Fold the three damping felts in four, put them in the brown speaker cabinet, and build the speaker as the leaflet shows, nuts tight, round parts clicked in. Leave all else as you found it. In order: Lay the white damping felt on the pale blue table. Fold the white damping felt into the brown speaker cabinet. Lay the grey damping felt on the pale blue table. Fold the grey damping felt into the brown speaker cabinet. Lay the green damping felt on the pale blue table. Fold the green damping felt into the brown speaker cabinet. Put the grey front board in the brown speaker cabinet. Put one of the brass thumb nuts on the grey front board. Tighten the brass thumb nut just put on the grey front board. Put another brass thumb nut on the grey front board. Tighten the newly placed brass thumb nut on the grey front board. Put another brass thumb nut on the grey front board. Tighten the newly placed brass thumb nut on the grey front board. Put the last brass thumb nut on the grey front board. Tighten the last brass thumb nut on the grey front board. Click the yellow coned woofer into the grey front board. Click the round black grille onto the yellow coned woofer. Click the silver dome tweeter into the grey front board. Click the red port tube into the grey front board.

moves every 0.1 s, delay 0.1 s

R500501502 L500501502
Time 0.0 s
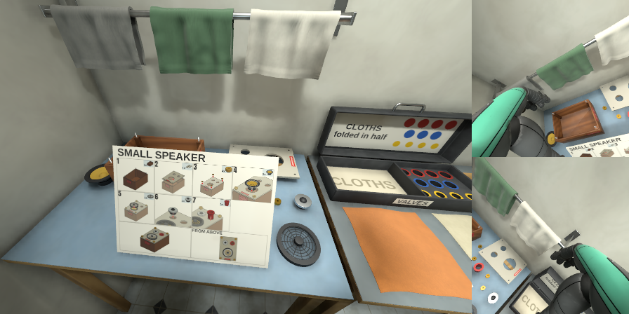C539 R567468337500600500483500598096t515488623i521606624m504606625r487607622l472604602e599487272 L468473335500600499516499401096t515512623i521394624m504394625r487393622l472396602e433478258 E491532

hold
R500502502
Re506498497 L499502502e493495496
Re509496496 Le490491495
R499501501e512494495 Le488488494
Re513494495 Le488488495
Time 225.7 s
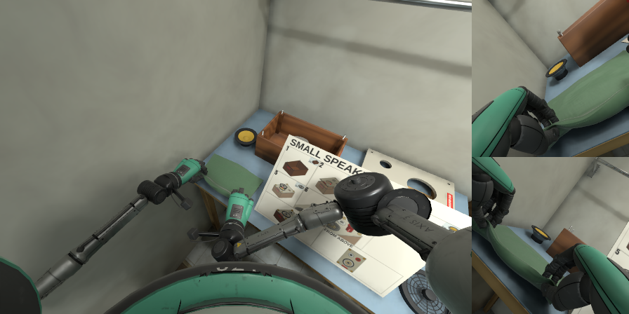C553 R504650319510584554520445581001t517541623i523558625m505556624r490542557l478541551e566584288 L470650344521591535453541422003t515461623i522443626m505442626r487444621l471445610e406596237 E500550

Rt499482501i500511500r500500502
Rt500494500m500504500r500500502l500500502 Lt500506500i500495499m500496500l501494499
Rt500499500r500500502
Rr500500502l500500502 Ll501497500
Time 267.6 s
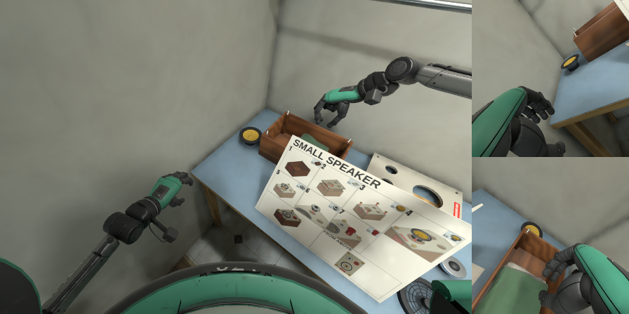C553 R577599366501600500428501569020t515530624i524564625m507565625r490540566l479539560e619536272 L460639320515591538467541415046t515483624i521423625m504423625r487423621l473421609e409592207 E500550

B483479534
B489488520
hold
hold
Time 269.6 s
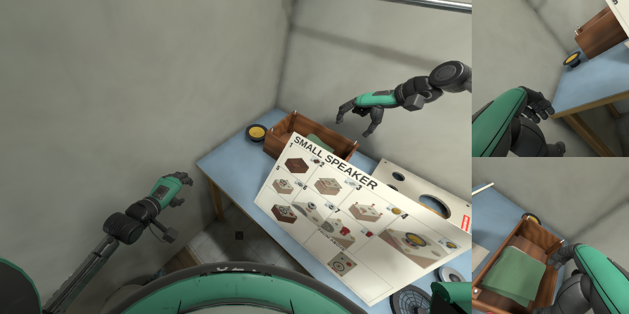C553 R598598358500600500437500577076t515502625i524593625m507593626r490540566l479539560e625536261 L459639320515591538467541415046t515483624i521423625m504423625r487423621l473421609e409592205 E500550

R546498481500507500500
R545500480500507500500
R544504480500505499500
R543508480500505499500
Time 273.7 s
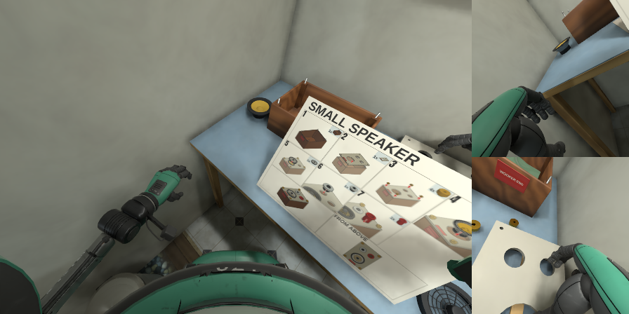C557 R667613324500600500455499589083t515498624i524596625m507596626r490540566l479539560e630538241 L460636312514591538467541415046t515483624i521423625m504423625r487423621l473421609e408587198 E500550

R501517506500497499500
R500513504
R498509501500499500500
R498504499
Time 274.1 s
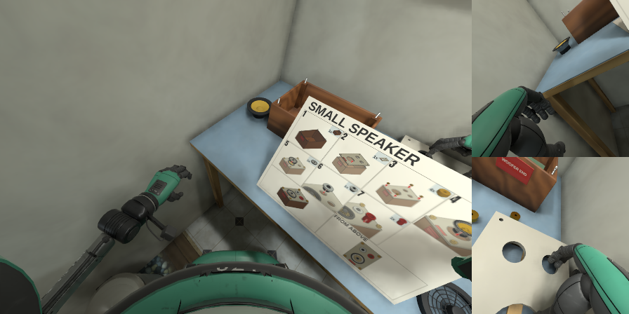C557 R668619326500600500452500588083t515498624i524596625m507596626r490540566l479539560e628546246 L460636312514591538467541415046t515483624i521423625m504423625r487423621l473421609e408587198 E500550

hold
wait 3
R497499497
R497498496
hold
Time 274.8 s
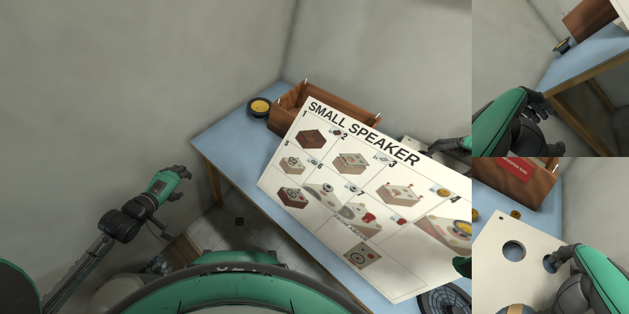C557 R668620326500600500452500588083t515498624i524596625m507596626r490540566l479539560e628547248 L460636312514591538467541415046t515483624i521423625m504423625r487423621l473421609e408587198 E500550

R498499497
hold
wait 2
R498500498
R498501498
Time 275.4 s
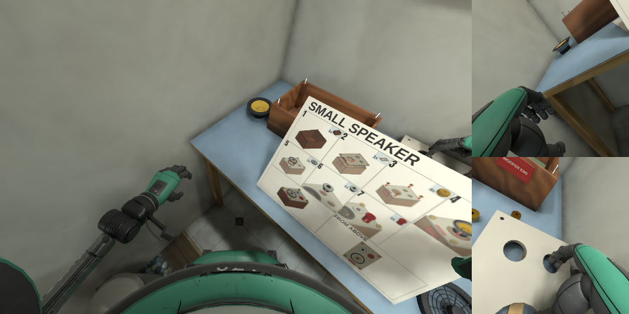C557 R668620326500600500452500588083t515498624i524596625m507596626r490540566l479539560e628546247 L460636312514591538467541415046t515483624i521423625m504423625r487423621l473421609e408587198 E500550

R498503499
R497505500
R497505500500499500500
R498505499
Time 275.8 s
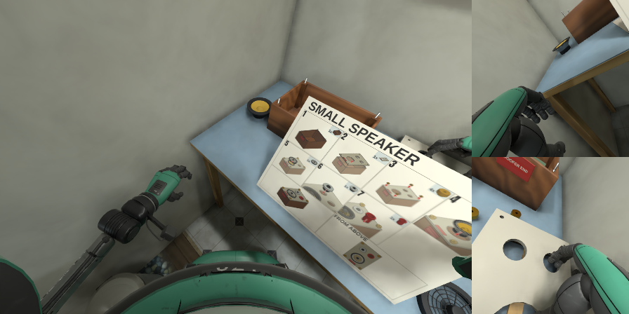C557 R668621326500600500452500588083t515498624i524596625m507596626r490540566l479539560e627548248 L460636312514591538467541415046t515483624i521423625m504423625r487423621l473421609e408587198 E500550

R498505498
R497505497500500499500
R497505497
R497505498
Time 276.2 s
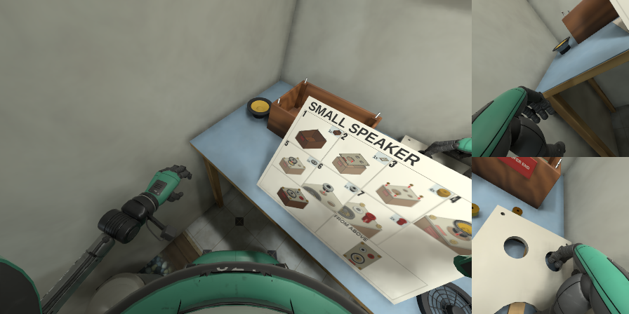C557 R668624326500600500451500587083t515498624i524596625m507596626r490540566l479539560e626550250 L460636312514591538467541415046t515483624i521423625m504423625r487423621l473421609e408587198 E500550

R497504498
R497503498
hold
hold
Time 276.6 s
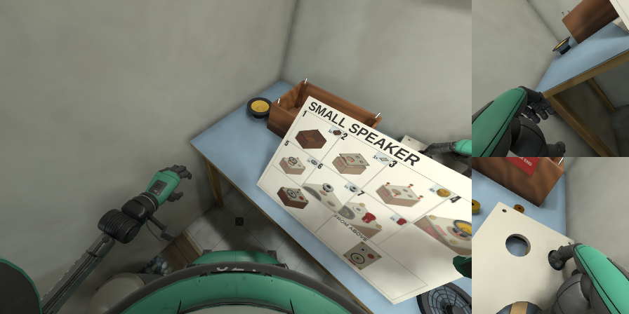C557 R668626326500600500451500587083t515498624i524596625m507596626r490540566l479539560e626551251 L460636312514591538467541415046t515483624i521423625m504423625r487423621l473421609e408587198 E500550

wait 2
Rt500502500i500498500m500499500
Rt500505500i500494500m500495500
Rt500505500i500494500
Rt500505500i500494500m500495500
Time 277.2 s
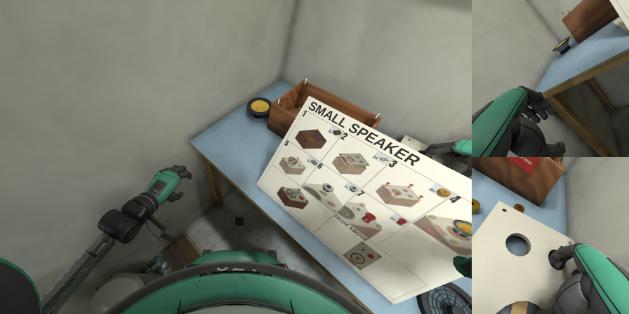C557 R668626326500600500451500587076t515501624i524591625m507593626r490540566l479539560e626551251 L460636312514591538467541415046t515483624i521423625m504423625r487423621l473421609e408587198 E500550

Rt500505500i500494500m500495500
Rt500505500i500494500m500495500
Rt500505500i500494500m500495500
Rt499500500i500499500m500495500
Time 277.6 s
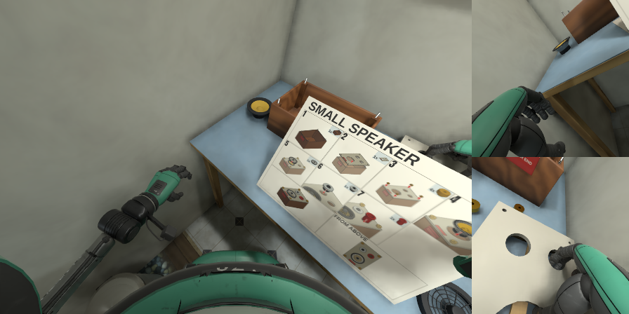C557 R668626326500600500451500587065t515506624i524585625m507587626r490540566l479539560e626551251 L460636312514591538467541415046t515483624i521423625m504423625r487423621l473421609e408587198 E500550

Rt500499500m500495500
Rt500513500i499493500m500495499r500500499l500500499
Rt502534495i499484499m499487497r500500497l501500497
Rt504550487i498476496m499479494
Rt503550485i498475495m499477493r500500497l501501497
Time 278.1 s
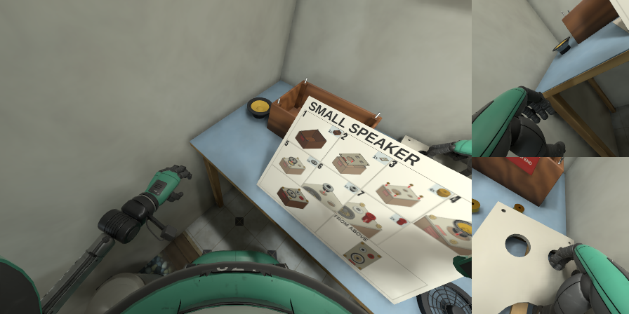C557 R668626326500600500451500587059t517509624i523583625m506584625r490540565l479539558e626551251 L460636312514591538467541415046t515483624i521423625m504423625r487423621l473421609e408587198 E500550

Rt503550484i499472494m499473492r500500497l501500497
Rr500500497
Rr500500497l500500498
Rt502550483r500500497l500500498
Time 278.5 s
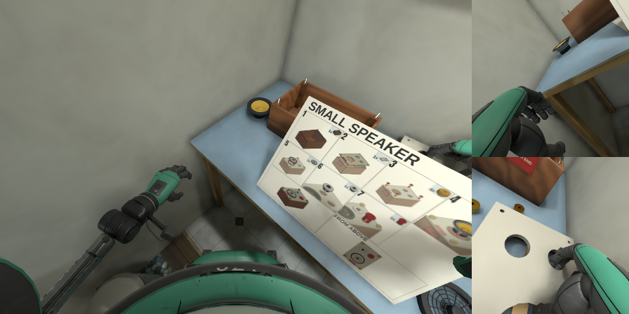C557 R668626326500600500452500587057t517510625i523582625m507583625r490540561l480539555e626551251 L460636312514591538467541415046t515483624i521423625m504423625r487423621l473421609e408587198 E500550

hold
Rr500501498l500501498
hold
R497498498
R497497498r499501499l500501499
R497494498
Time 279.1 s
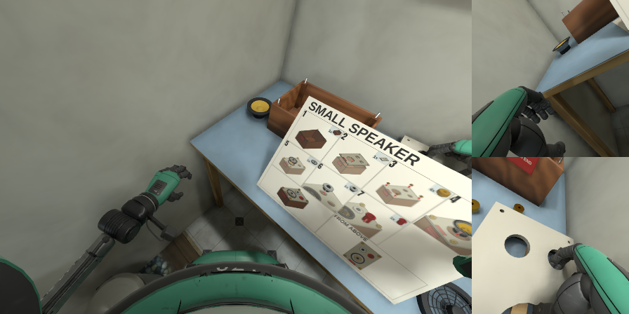C557 R668626326500600500452500588057t517510625i523582625m507583625r491541558l479540552e626551251 L460636312514591538467541415046t515483624i521423625m504423625r487423621l473421609e408587198 E500550

R496491497
R496490497t501550483r500501499l500501499
R496489497
R497489497500500500500
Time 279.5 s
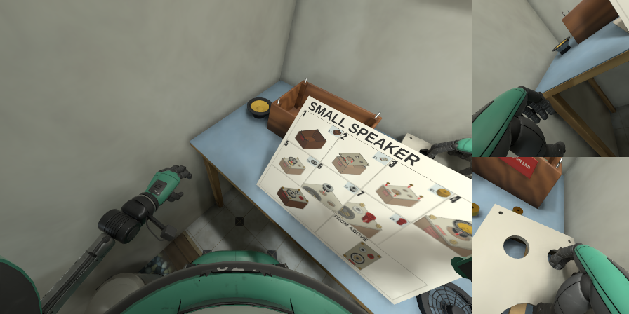C557 R668623326500600500452500588057t517510625i523582625m507583625r490542557l478542551e627549249 L460636312514591538467541415046t515483624i521423625m504423625r487423621l473421609e408587198 E500550

R497489497
R496490497t500548481i498469493m499480495r500501499
R496490498t501549480i499471494m499483497
R497492498
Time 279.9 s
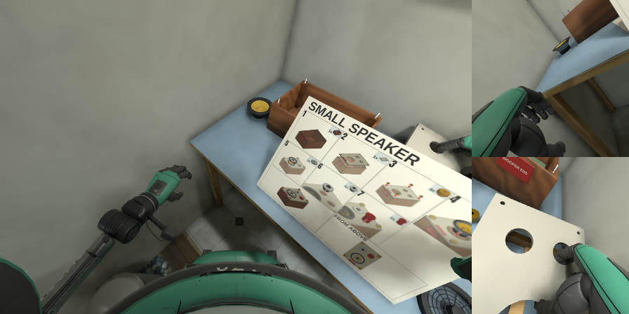C557 R668619326500600500452500588039t517517624i522574624m507568622r490542556l478542551e628547247 L460636312514591538467541415046t515483624i521423625m504423625r487423621l473421609e408587198 E500550

R497494498t500549480i500476494m499489497
R497497499
hold
Rt499548480i498478495m499493498
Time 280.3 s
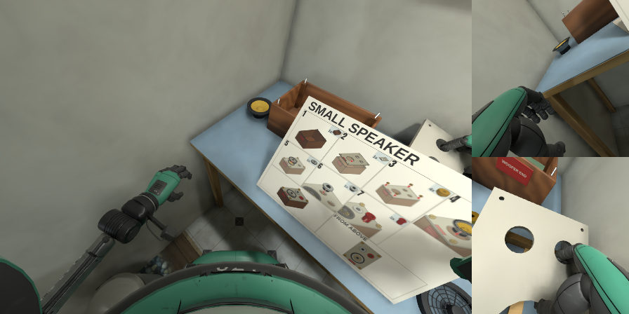C557 R668617326500600499453501588036t518517624i523571624m507565622r490543556l478542551e628545246 L460636312514591538467541415046t515483624i521423625m504423625r487423621l473421609e408587198 E500550

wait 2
R497498499
R496497499500499499500
R496494498499499498500
R495491497498499497500
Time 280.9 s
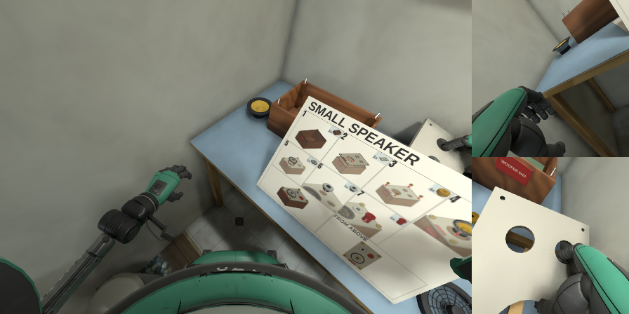C557 R668617326501600498453502588035t517518624i522572624m507565622r490543555l478542550e628544245 L460636312514591538467541415046t515483624i521423625m504423625r487423621l473421609e408587198 E500550

R495489496496499497500
R495488496495500496500t498545481i500478494m499494499
R495488497495500497500
R494486497495500497500i500483496
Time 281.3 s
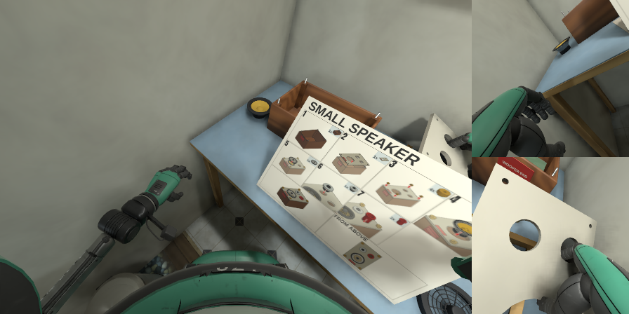C557 R667614324505600493454509588027t515523623i522567623m507563621r490543555l478542550e629540243 L460636312514591538467541415046t515483624i521423625m504423625r487423621l473421609e408587198 E500550

R493485496494500497500
R492484496494500497500
R491483496494501498500
R489484497494501498500
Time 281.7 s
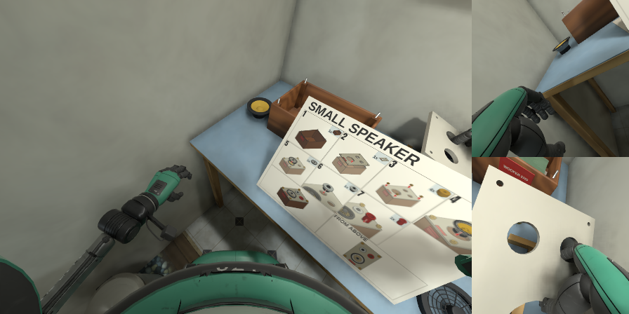C557 R665608323509598485456517588028t511523623i523567623m507564622r490543555l478542550e630537241 L460636312514591538467541415046t515483624i521423625m504423625r487423621l473421609e408587198 E500550

R488485498495501499500t506543481i499484496
R488486498496500500500
R488486499497500500500
R487485499497500500500t508543481
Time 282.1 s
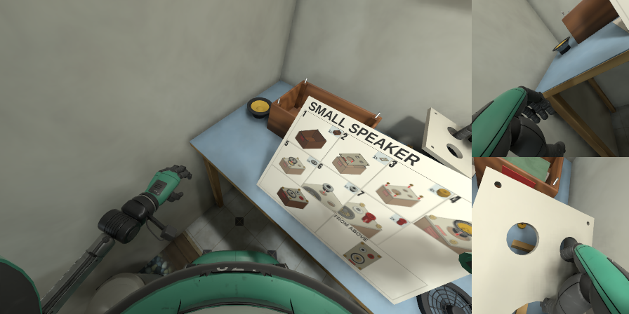C557 R661602322510597478457524587027t510523623i523566622m508564622r490543555l478542550e630535240 L460636312514591538467541415046t515483624i521423625m504423625r487423621l473421609e408587198 E500550

R487485499497501501500
R488486499497501501500
R490489499
R492492500499500500500
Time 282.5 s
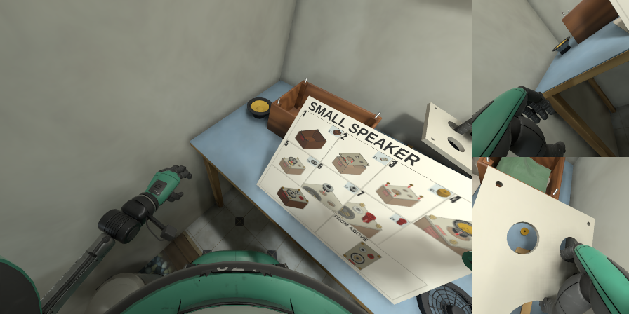C557 R657597322509596474457527586027t512523623i523566622m508564622r490543555l478542550e630534239 L460636312514591538467541415046t515483624i521423625m504423625r487423621l473421609e408587198 E500550

R495495499499500500500
Rt508543481m498493499
hold
hold
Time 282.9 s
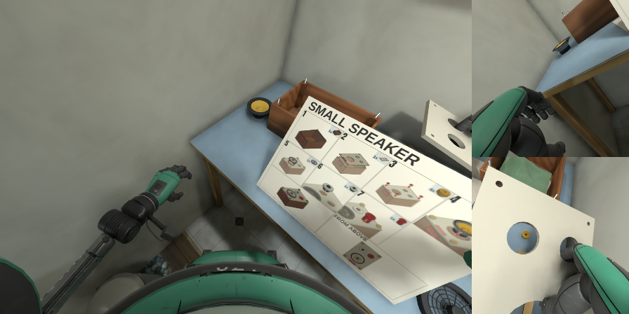C557 R655595322509596473457528586028t512523623i523566622m508564622r490543555l478542550e630534239 L460636312514591538467541415046t515483624i521423625m504423625r487423621l473421609e408587198 E500550

R496498500500500499500
R493496501499501497500
R488493503499501495500
R485491504498502494500t507543480i499485497
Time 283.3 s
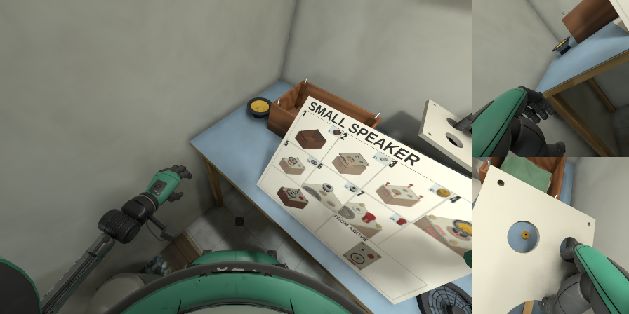C557 R654595323510596472458529586028t513523623i523566622m508564623r490543555l478542550e630533239 L460636312514591538467541415046t515483624i521423625m504423625r487423621l473421609e408587198 E500550

R482490506498502493500
R480490507498502493500
R478491509498502493500
R476492511499502494500
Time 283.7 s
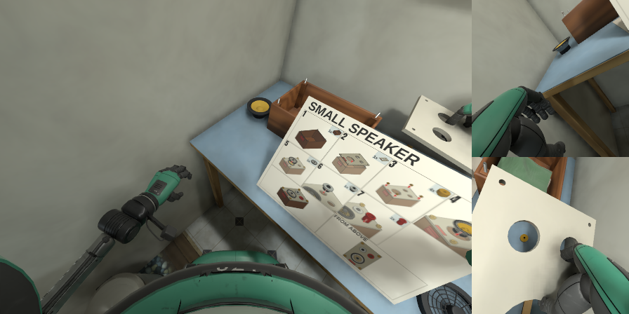C557 R648591326518594470464535586028t514523623i523567623m507564623r490543555l478542550e630533239 L460636312514591538467541415046t515483624i521423625m504423625r487423621l473421609e408587198 E500550

R474494513499501495500
R473495515499501496500
R473495515499502496500
R473495515498502497500
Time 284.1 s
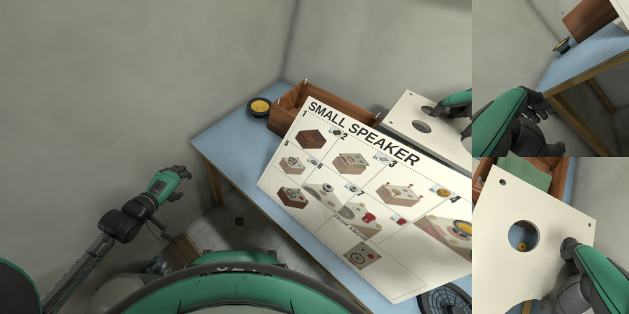C557 R639589331525591468468539586028t515523623i523567623m507564623r490543555l478542550e630536243 L460636312514591538467541415046t515483624i521423625m504423625r487423621l473421609e408587198 E500550

R474495514498501497500
R476495513499501497500
R481496509500501497500
R486497506499501498500
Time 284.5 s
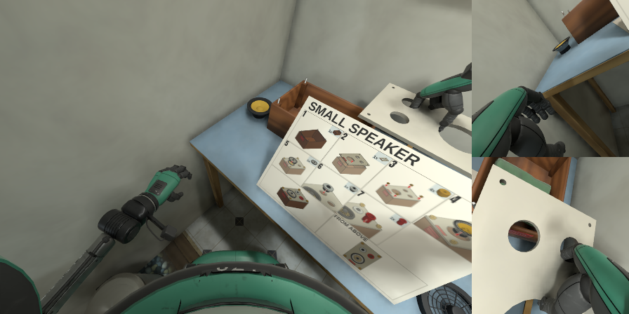C557 R630587336528590465472542586028t515523623i523568623m507564623r490543555l478542550e627542251 L460636312514591538467541415046t515483624i521423625m504423625r487423621l473421609e408587198 E500550

hold
R497499500500500500500t506543480i499483496
hold
hold
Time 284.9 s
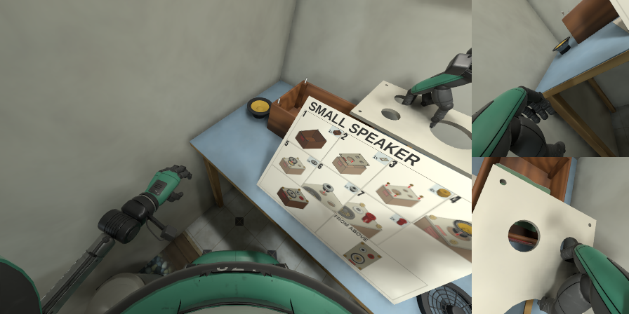C557 R626586339529589465474543586028t515523623i522568623m507564623r490543555l478542550e627543253 L460636312514591538467541415046t515483624i521423625m504423625r487423621l473421609e408587198 E500550

Re501495498
R498499499
Re501491500
Re501489500
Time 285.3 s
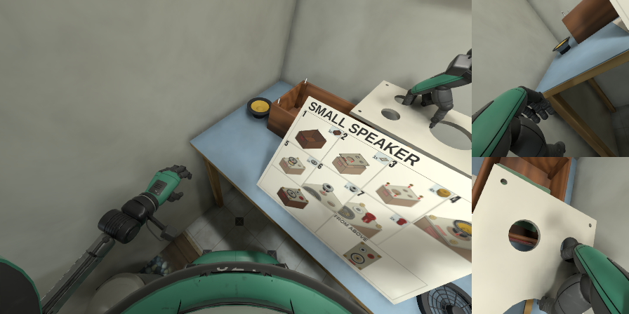C557 R626586339529589465474543587028t516523623i522567623m507564623r490543555l478542550e627542253 L460636312514591538467541415046t515483624i521423625m504423625r487423621l473421609e408587198 E500550

Re502486497
hold
Re501492499
Re500492501
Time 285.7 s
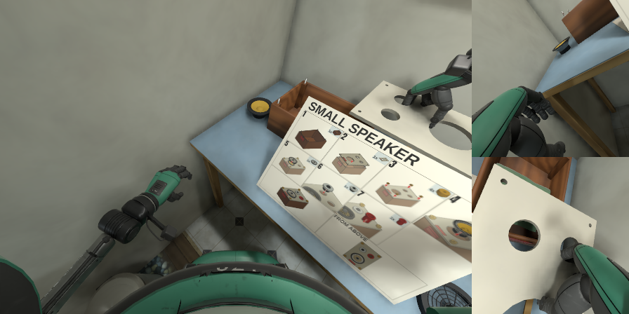C557 R626586339529589465474543586028t516523623i522567623m507564623r490543555l478542550e627538253 L460637312514591538467541415046t515483624i521423625m504423625r487423621l473421609e408587198 E500550

Re501489499
hold
Re501493499
Re501490500
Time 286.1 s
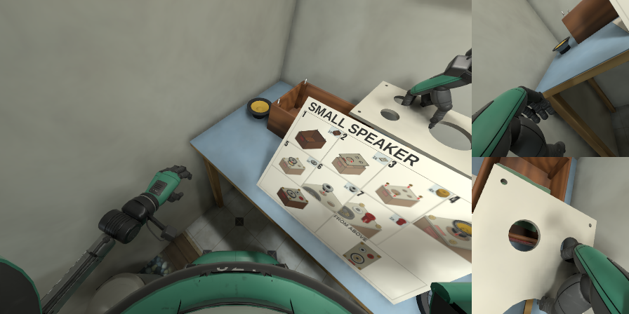C557 R626586339529589465474543586028t516523623i522567623m507564623r490543555l478542550e627534253 L460637312514591538467541415046t515483624i521423625m504423625r487423621l473421609e408587198 E500550

hold
Re500493501
Re500491500 Le505502500
hold
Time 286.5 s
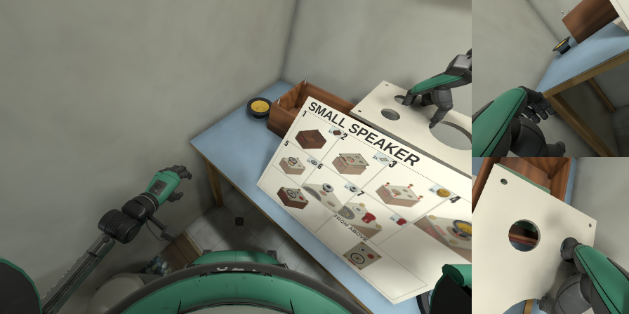C557 R625587339529589465474543586028t516523623i522567623m507564623r490543555l478542550e627531252 L460637312514591538467541415046t515483624i521423625m504423625r487423621l473421609e408587198 E500550

hold
hold
hold
R496499501
R491499504
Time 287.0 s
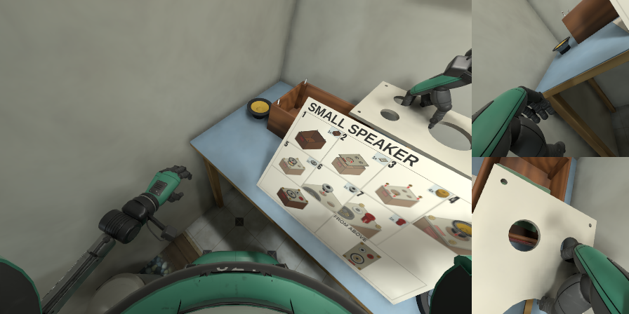C557 R625587339529589465474543586028t516523623i522567623m507564623r490543555l478542550e627530252 L460637312514591538467541415046t515483624i521423625m504423625r487423621l473421609e408587198 E500550

R485499509e497494512
R480499513e495494515
R477498516t505544479i500484496m498493498e493493518
R476500516e492495519
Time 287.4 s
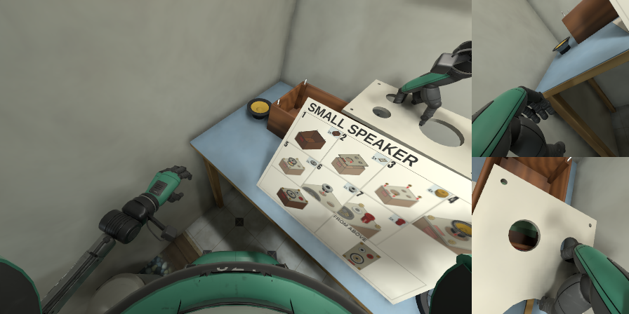C557 R621587343529589465474543586028t516523623i522567623m507564623r490543555l478542550e626528257 L460637312514591538467541415046t515483624i521423625m504423625r487423621l473421609e408587198 E500550

R476498517e491494519
R475500516e490496520
R475499516i500485498m498494499e490496519
R475499516
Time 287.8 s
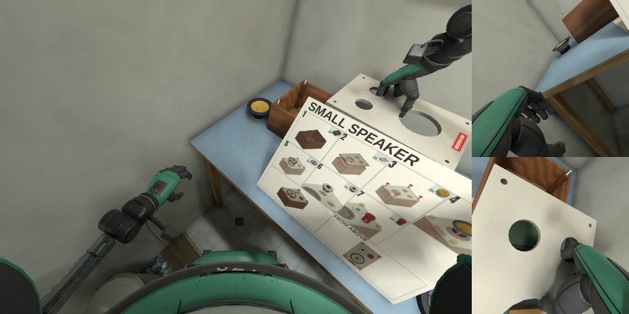C557 R611587350529589465474543586027t516523623i523567622m507563622r490543555l478542550e622525265 L460637312514591538467541415046t515483624i521423625m504423625r487423621l473421609e408587198 E500550

R476499516
R475499516i499482496
R476499516
R476499517
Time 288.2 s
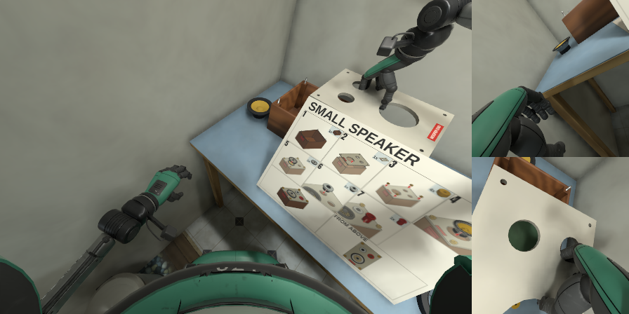C557 R601586357529589464474543586029t516523623i523569624m507564623r490543555l478542550e617523273 L460636312514591538467541415046t515483624i521423625m504423625r487423621l473421609e408587198 E500550

R476501517
R476503516
R477506516
R478506516e483499516
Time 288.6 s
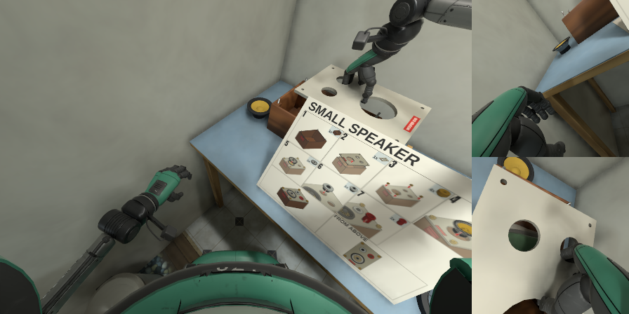C557 R592587364529589464474543586028t516523623i523569623m507564623r490543555l478542550e610523282 L460636312514591538467541415046t515483624i521423625m504423625r487423621l473421609e408587198 E500550

R478507516e482502517
R480506515e483503515
R484506511
R489503507
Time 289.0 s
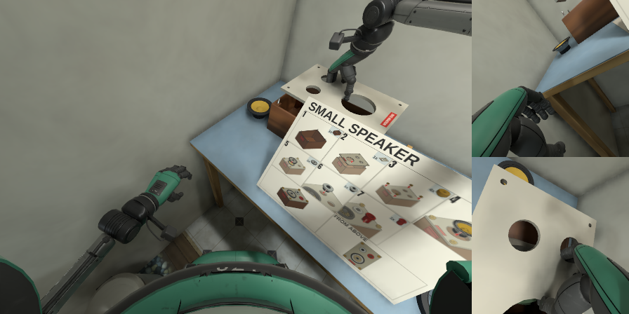C557 R583591371529589464474543586028t516523623i523569623m507564623r490543555l478542550e602524289 L460637312514591538467541415046t515483624i521423625m504423625r487423621l473421609e408587198 E500550

hold
hold
hold
hold
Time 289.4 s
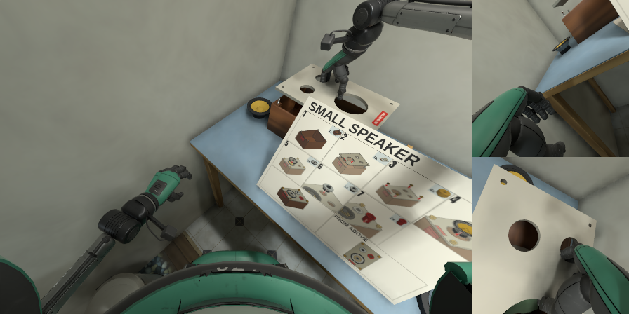C557 R581592373529589464474543586028t516523623i523569623m507564623r490543555l478542550e599525291 L460636312514591538467541415046t515483624i521423625m504423625r487423621l473421609e408587198 E500550

R498500499
R498501500500499500500
R498503500
R497504500500498500500
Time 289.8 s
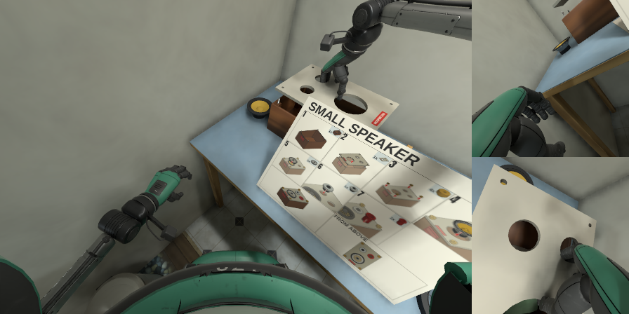C557 R581592373529589465473543586028t516523623i523569623m507564623r490543555l478542550e599525291 L460637312514591538467541415046t515483624i521423625m504423625r487423621l473421609e408587198 E500550

R497506500499498500500
R497507500499498500500
R498507500
R498506500500499500500
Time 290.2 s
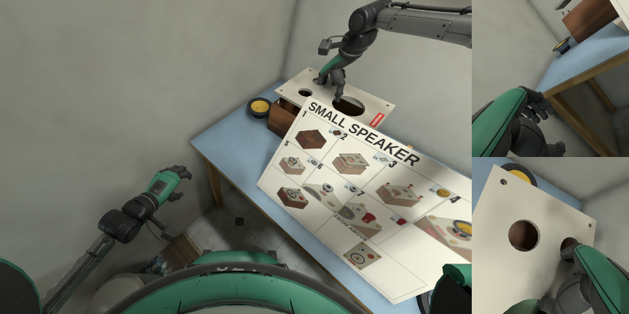C557 R580595374530589465471544585028t516523623i523569623m507564623r490543555l478542550e598526292 L460637312514591538467541415046t515483624i521423625m504423625r487423621l473421609e408587198 E500550

R498506499
R498506498
R499505498
R499503499
